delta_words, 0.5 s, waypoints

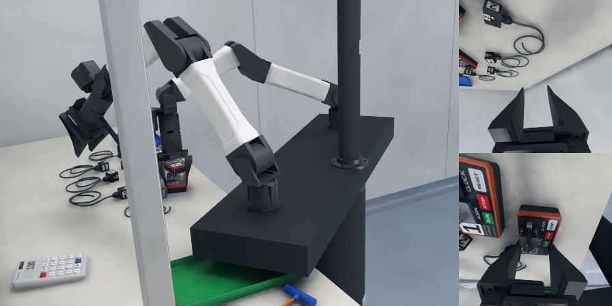R -194 569 1436, 4 94 -34, 99 -1 10, 54. L -419 434 1378, -61 69 39, -53 1 -85, 45. Camera 588, -2 32 95, 100 7 0

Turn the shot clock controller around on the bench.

R right 11 up 6 near 2 cw 5 tipright 1 close 10 L right 0
